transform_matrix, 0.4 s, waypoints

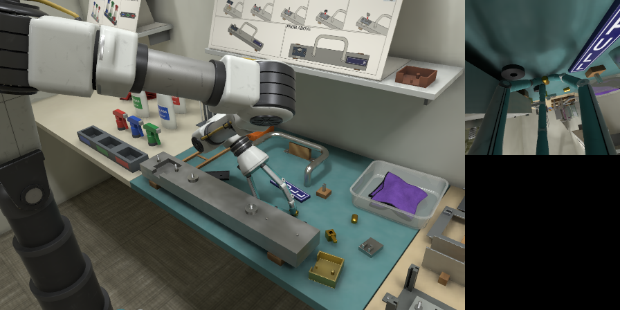R 499 -337 16, 4 -71 -71, 72 -47 51, 11, tips 0 -7 199, 18 9 201, -8 4 200. Base. Camera -146 -763 672, 61 59 -52, 66 -75 -8
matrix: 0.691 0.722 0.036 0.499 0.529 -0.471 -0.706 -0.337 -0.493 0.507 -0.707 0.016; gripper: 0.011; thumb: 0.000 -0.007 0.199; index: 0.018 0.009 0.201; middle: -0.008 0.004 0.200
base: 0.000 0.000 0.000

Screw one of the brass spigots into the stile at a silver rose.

matrix: 0.690 0.722 0.036 0.499 0.530 -0.471 -0.705 -0.337 -0.493 0.506 -0.708 0.029; gripper: 0.000; thumb: 0.000 -0.002 0.198; index: 0.011 0.000 0.198
